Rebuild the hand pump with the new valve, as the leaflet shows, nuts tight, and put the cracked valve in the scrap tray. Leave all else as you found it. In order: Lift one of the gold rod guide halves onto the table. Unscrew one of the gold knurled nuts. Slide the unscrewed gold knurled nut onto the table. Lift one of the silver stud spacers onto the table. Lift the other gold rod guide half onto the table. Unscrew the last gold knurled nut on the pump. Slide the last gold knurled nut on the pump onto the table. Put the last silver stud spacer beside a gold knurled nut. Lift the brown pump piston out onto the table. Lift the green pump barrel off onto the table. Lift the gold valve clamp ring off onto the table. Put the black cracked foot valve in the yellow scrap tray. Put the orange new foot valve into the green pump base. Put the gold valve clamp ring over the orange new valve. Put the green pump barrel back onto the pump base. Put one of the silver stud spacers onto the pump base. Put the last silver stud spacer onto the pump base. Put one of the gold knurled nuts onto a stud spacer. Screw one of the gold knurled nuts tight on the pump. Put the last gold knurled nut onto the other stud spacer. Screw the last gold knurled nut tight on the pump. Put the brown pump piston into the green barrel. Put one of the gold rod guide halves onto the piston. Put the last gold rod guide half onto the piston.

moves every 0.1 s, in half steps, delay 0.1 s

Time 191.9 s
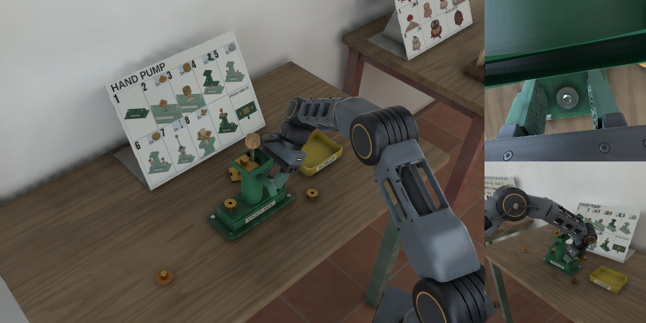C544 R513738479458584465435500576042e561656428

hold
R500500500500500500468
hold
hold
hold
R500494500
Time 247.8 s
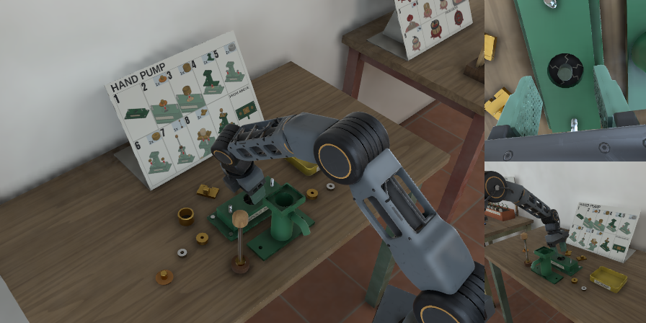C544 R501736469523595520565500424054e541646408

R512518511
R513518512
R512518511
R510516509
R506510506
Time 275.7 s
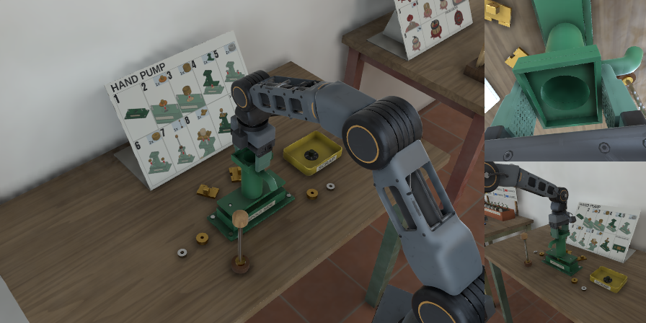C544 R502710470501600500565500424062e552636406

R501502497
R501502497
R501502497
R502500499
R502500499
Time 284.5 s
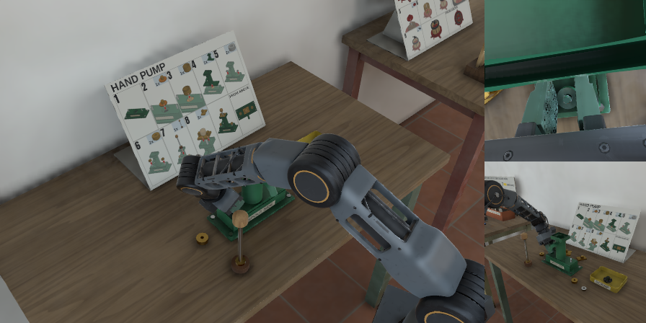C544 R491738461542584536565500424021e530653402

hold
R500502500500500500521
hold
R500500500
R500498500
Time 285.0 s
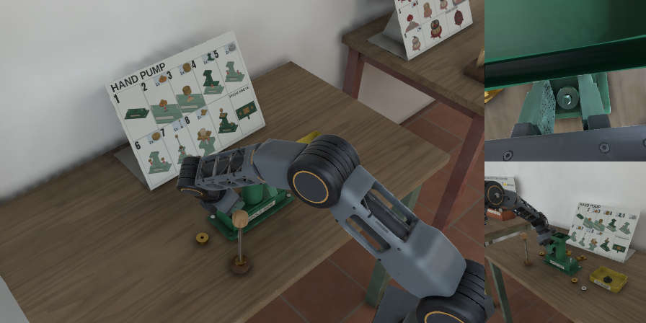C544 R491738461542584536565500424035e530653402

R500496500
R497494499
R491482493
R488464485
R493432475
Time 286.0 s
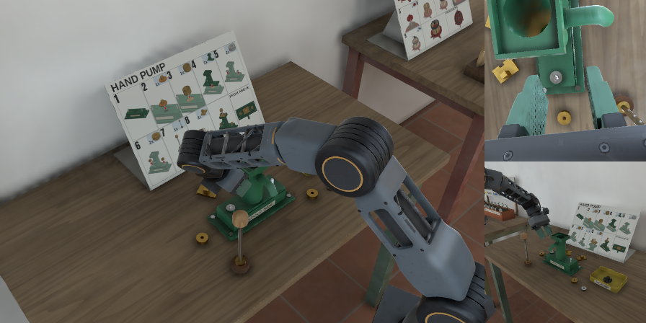C544 R497708453535584542576501435042e544632391

R595448534500410500500
R597476546500402500500
R580494541500414500500
R565500534502428499500
R555502529502438499500
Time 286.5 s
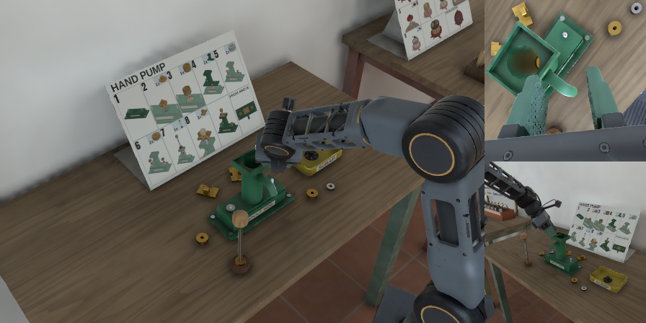C544 R520701464494584554599501511042e570617382

R548506528502446499500
R538508525502454499500
R531512521501460497500
R530512519501462497500
R530512519499464498500
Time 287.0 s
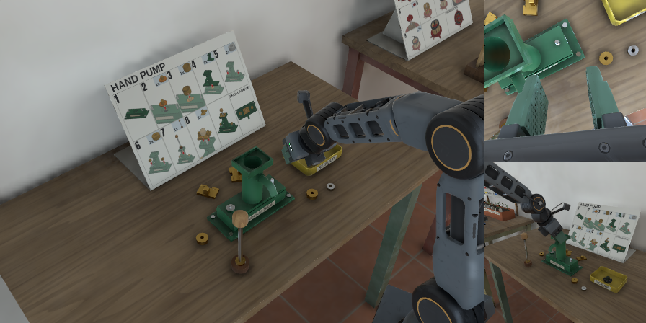C544 R529704469475584549589500546042e576617382

R529514517499462498500
R529522517499460498500
R530530519501454497500
R528532520500452500500
R526530520500452500500
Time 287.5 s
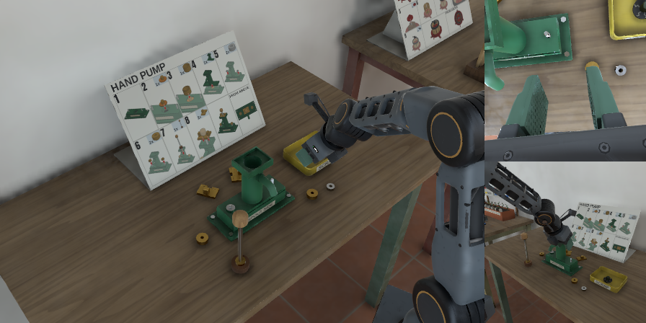C544 R536710474459584535566500575042e577619390

R530542523500442500500
R537568533500420500500
R546592541500400500500
R551600543500392500500
R552596539500396500500
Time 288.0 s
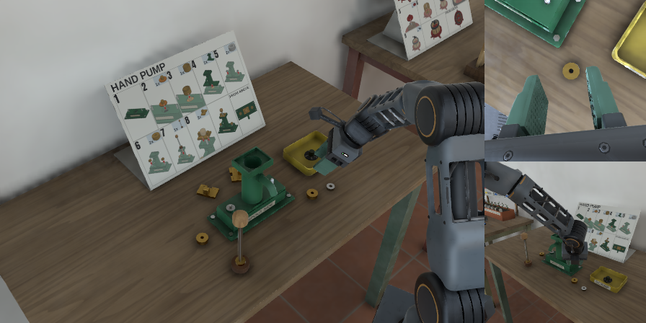C544 R546728483445584498497500600042e581635417

R551592537500400500500
R546580533500414500500
R534560524502438499500
R520534514502464499500
R508512506502484499500
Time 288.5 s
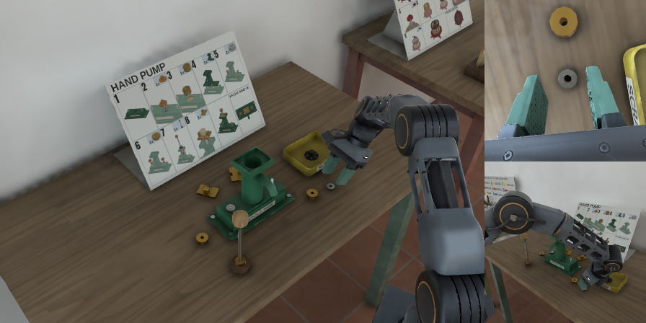C544 R557745490458584465437500577042e582660435

hold
hold
hold
R494506496
R488510491
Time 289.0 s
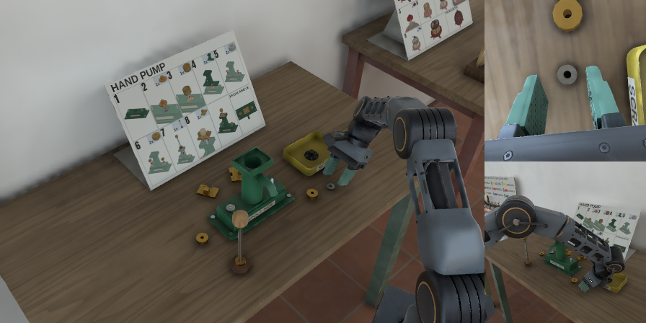C544 R557746490459584465435500576042e582660435

R485514488
R485514488
R485514488
R486512490
R492508494
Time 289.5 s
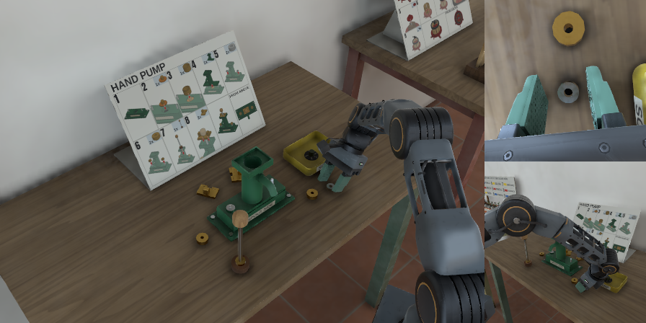C544 R553750487459584465435500576042e580660435

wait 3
R500500500500500500460
R500500500500500500460
R500500500500500500460
hold
R500498500500500500460
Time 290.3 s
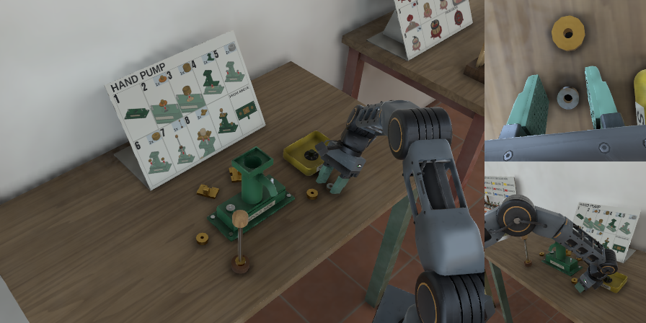C544 R553750486459584465435500576031e580660435

hold
hold
hold
R496492499
R489474498
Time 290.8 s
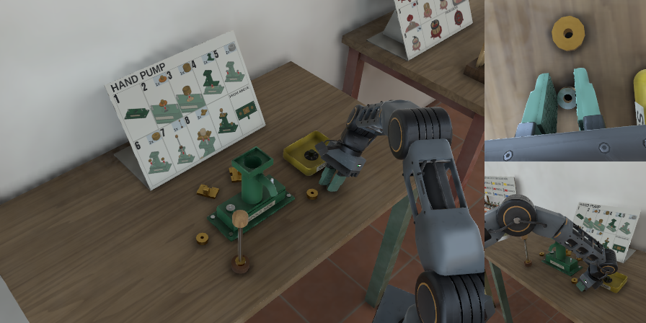C544 R552749486459584465435500576021e579660435

R466456495
R433446490
R404446487
R391450486
R388456484
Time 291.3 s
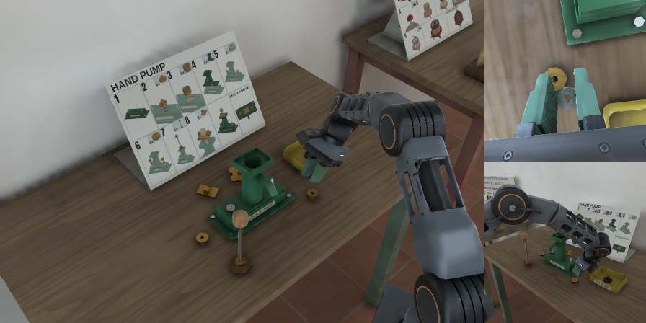C544 R534737484459584465435500576021e571653430

R388460484
R403474484
R430494482
R461506486
R485504493
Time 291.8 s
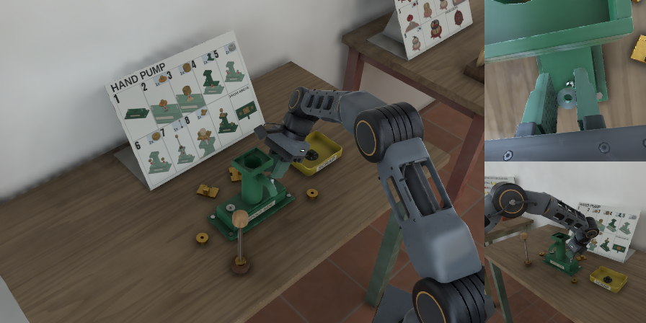C544 R513732480459584465435500576021e561653427

hold
R502500499
hold
R500502500
R500506500501500502500
R500510500
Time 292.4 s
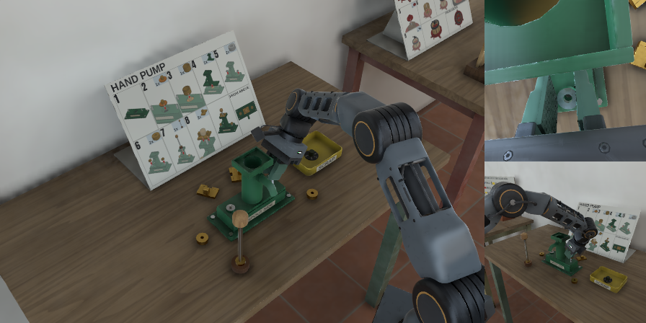C544 R513733479459584465435500576021e561653427

R502512499
R500512500
R500512500
R500512500
R500512500
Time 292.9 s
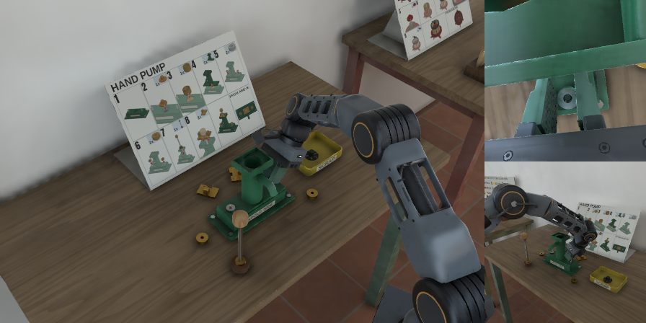C544 R513736479458584465435499576021e561654427

R500512500
R500512500
R500510500
hold
hold
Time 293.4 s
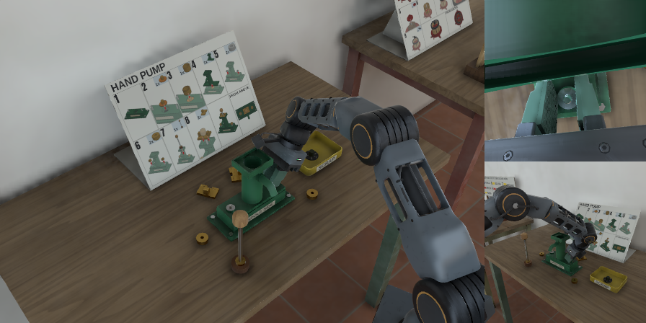C544 R513738479458584465435499576021e561656428

R500502500500500500523
hold
R500500500
hold
R500498500
R502496499
R511484507
R526476514
R562490514
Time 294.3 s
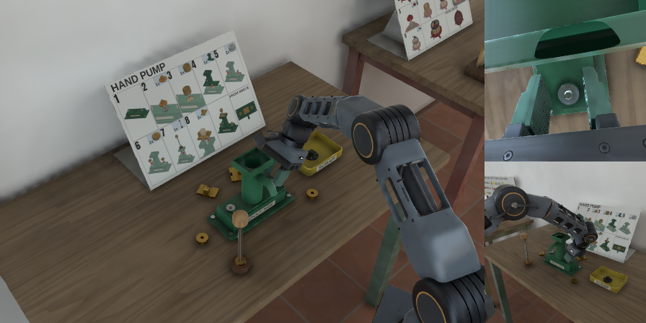C544 R515735481458584465435499576044e562654428

R597516510
R613536507
R612544505
R585540502
R558532501
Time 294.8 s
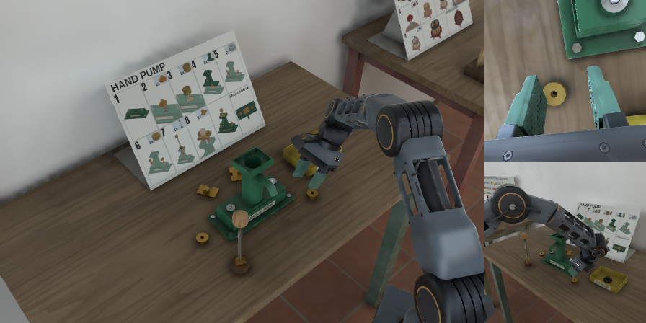C544 R541743482458584465435499576044e574654431

R528518501
hold
hold
hold
R494504496
R490510491499500498500
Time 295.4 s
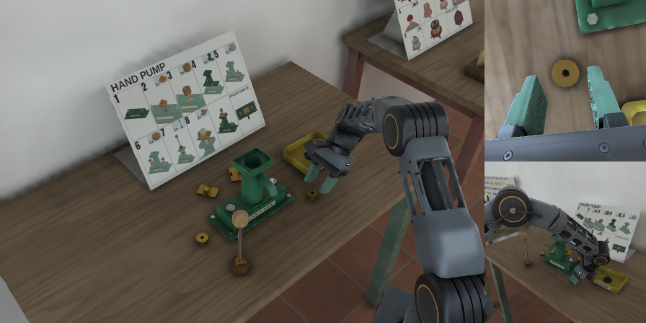C544 R544745483458584465435499576044e575655432

R485516488
R485518486
R485516486
R488512489
R494506494
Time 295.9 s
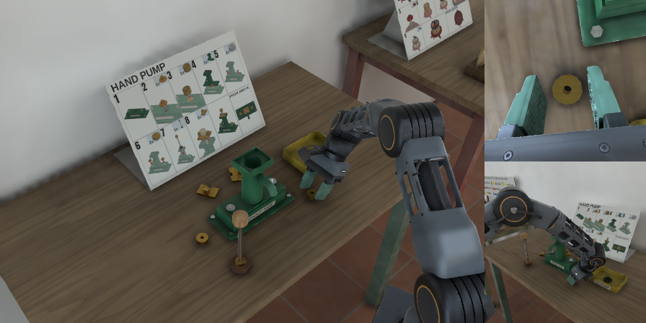C544 R540749479459584465435500576044e573656432

hold
R500500500
hold
R500500500500500500460
R500500500500500500460
R500500500500500500460
hold
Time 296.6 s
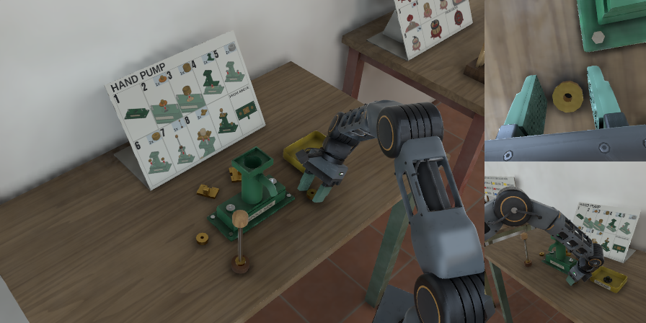C544 R540750479459584465435500576043e573656432

R500500500500500500462
hold
hold
hold
R498496501
R492480501500498500500
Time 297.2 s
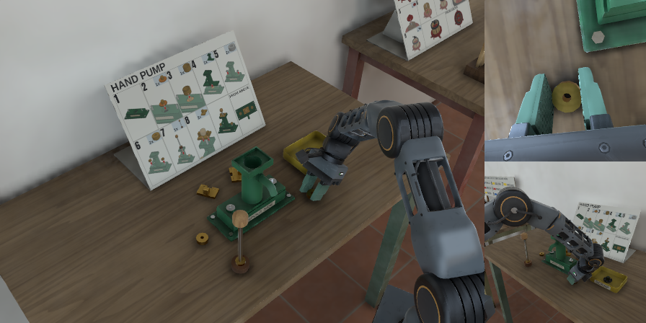C544 R540750479459584465435500576028e573656432

R482460502500492500500
R453438504500482500500
R424428508500472500500
R406428510500466500500
R405442506498466501500
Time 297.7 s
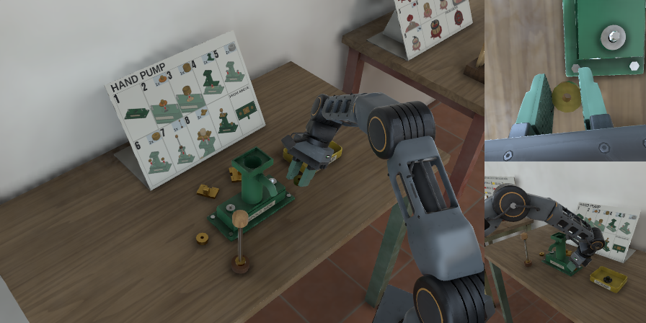C544 R526735480466584458422500563028e565655429

R423472498498474501500
R447502489500486500500
R475510490501494502500
hold
R500500500
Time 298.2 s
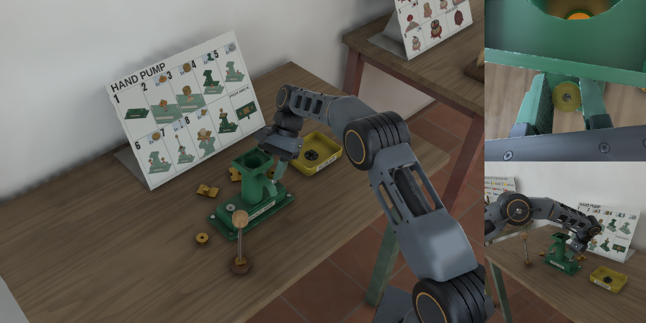C544 R514732479472584453415500552028e558660429

hold
hold
R500504500
R502508499
R500512500
R500512500
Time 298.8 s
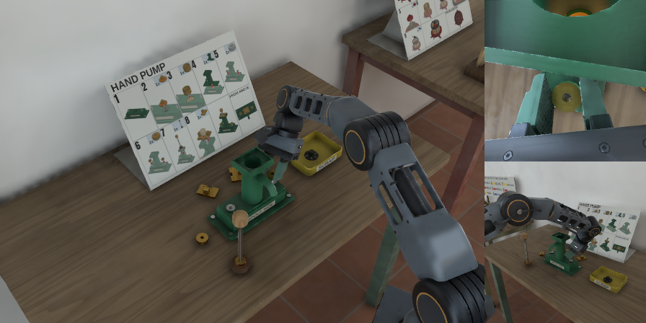C544 R514733479472584453415500552028e558661430

R500510500
hold
R500504500
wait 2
R500504500500512500500
R498504501500524500500
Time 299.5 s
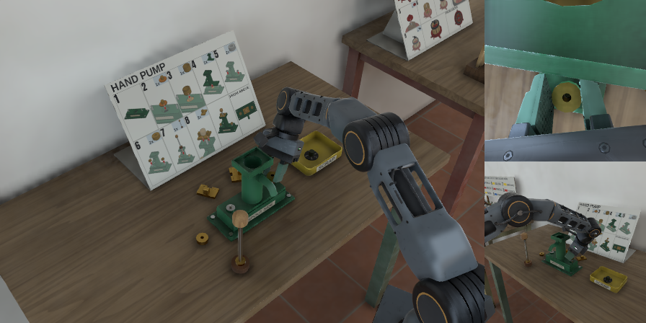C544 R514734479471584454415500553028e559661430

R499504503500534500500
R499504503500536500500
R499504503500534500500
R499504503500530500500
R501504502500520500500
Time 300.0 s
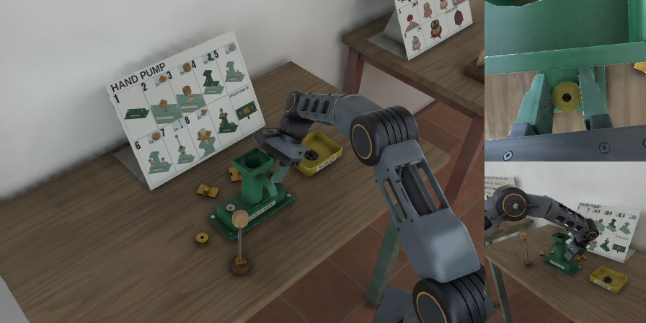C544 R513734480459584464434500575028e561654427

hold
hold
R500500500
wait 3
R500500500500500500510
R500500500500500500505
hold
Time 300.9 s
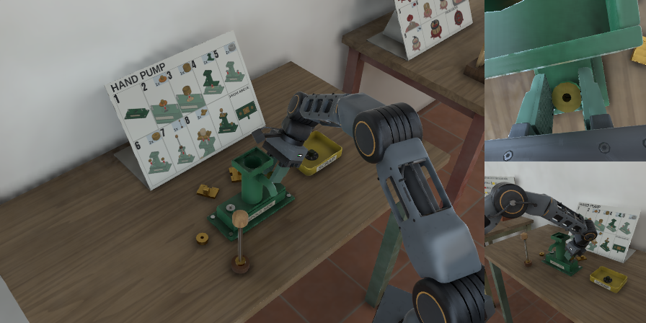C544 R513734480457584466438500578028e561653427

hold
R501500502
R506506504500496500500
R512514509500494500500
R517516511500494500500
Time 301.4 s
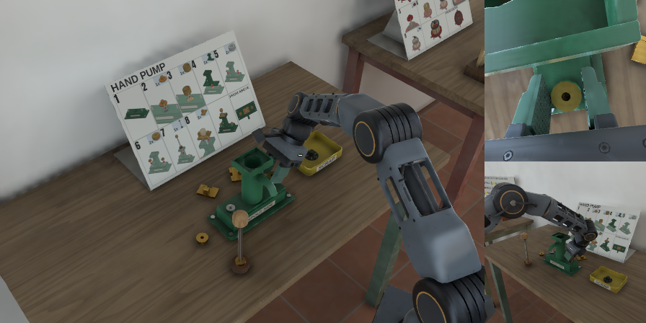C544 R514735480458584465437500577033e562655428

R517514513
R512508509
hold
hold
R497500503
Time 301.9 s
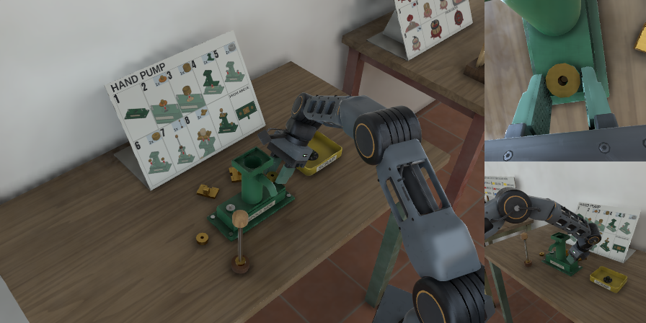C544 R517738482458584465435500576033e563657429

R491500503
R474500486
R459498468
R470498468
R497498480500500500500
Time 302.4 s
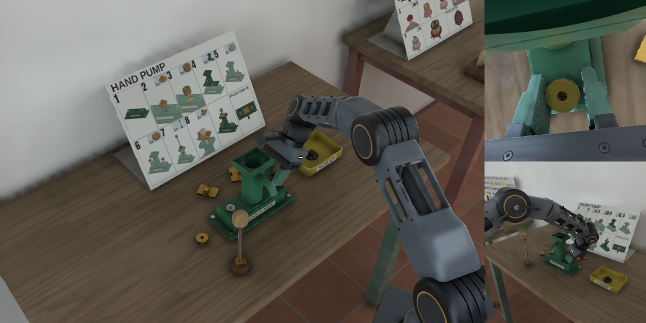C544 R511738478459584465435500576033e560655427

R528500507
R542500530
R532500531
R505500520
R472500493
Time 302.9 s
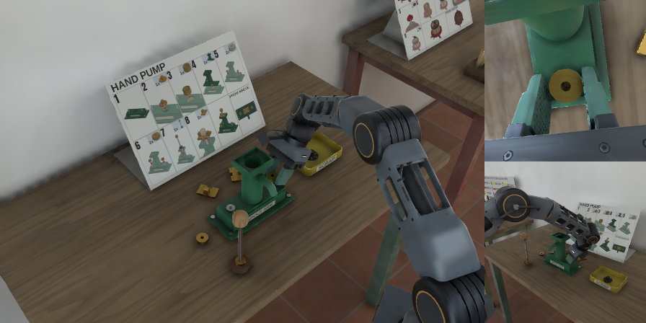C544 R516737482459584464435500576033e562657430

R460502470
R469500466
R497500480
R529498509
R543500531
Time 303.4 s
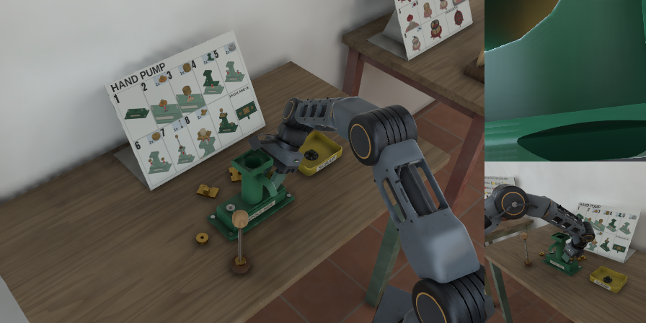C544 R511738478458584465435500576034e561654427

R532500531
R504500518
R474500492
R460500470
R470500468
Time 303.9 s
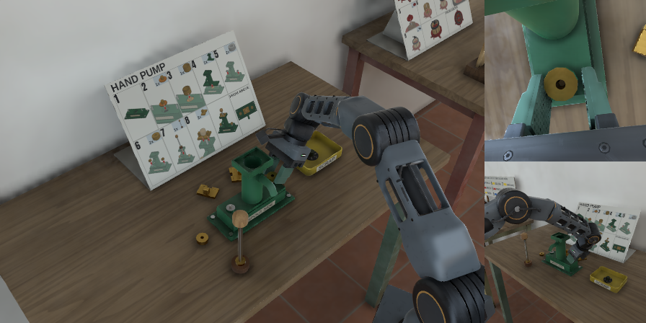C544 R514738481459584464435500576034e560656428

R497500480
R528500507
R542498530
R532500531
R507500519
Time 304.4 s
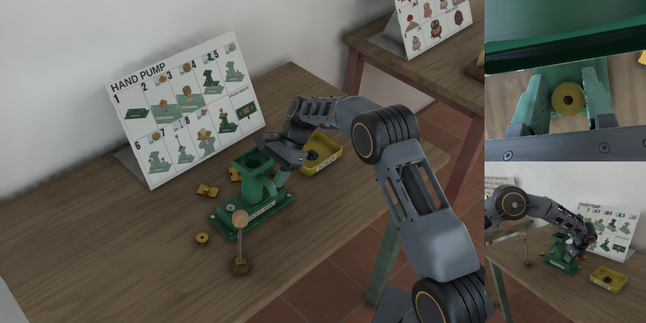C544 R516737481459584465435500576034e562656429

R474500492
R458500470
R470500468
R497500480
R528500507
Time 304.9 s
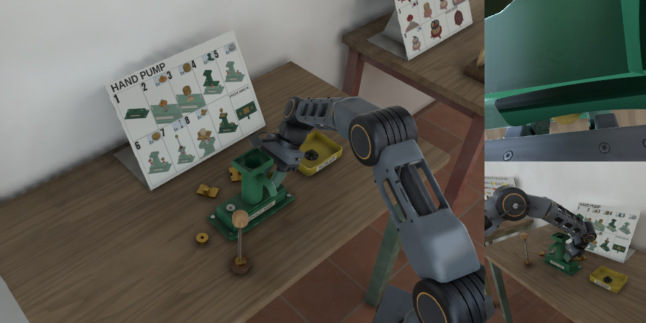C544 R511738478459584464435500576033e560654427

R542500530
R532500531
R507500519
R474500492
R458500470
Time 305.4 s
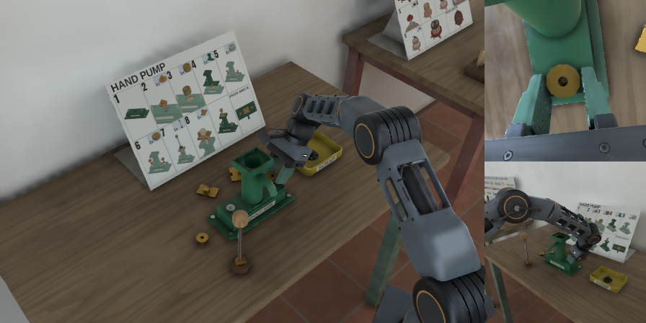C544 R516737483459584464435500576034e562657429

R469500466
R497500480
R529500509
R545500531
R532500531
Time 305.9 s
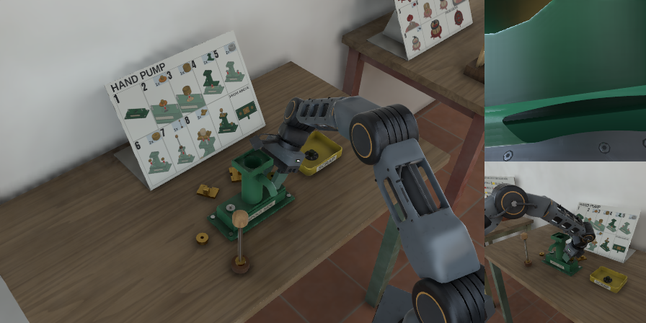C544 R514738480459584465435500576034e562656428

R504500518
R471500491
R457500469
R470498468
R498500482
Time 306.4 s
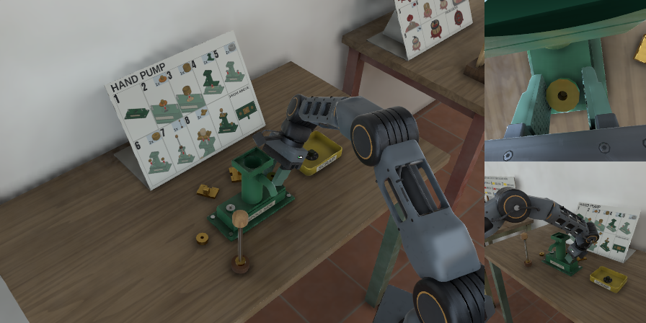C544 R511738479459584464435500576033e560655427

R529500509
R542500530
R532500531
R505500520
R472500493
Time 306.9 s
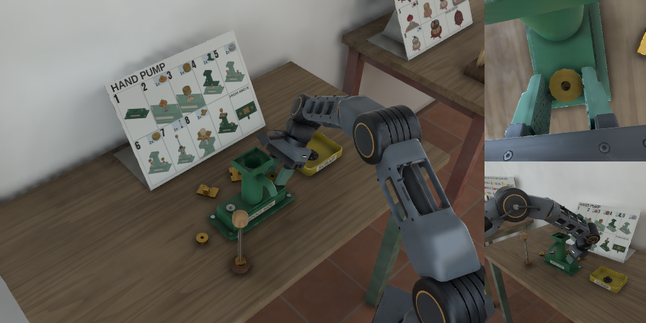C544 R517737483459584464435500576033e562657430

R457500469
R469500466
R497500480
R529498509
R545500531
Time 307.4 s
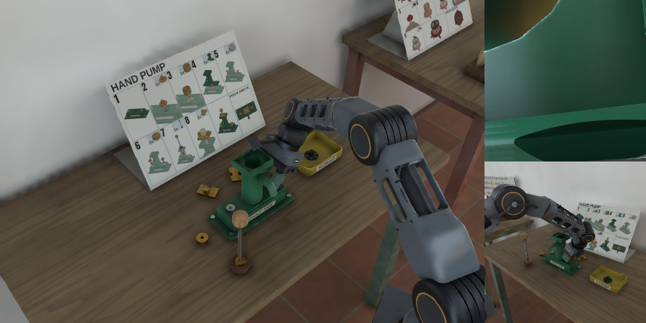C544 R512737478459584465435500576034e561654427

R535500528
R514500514
R501500504
hold
hold
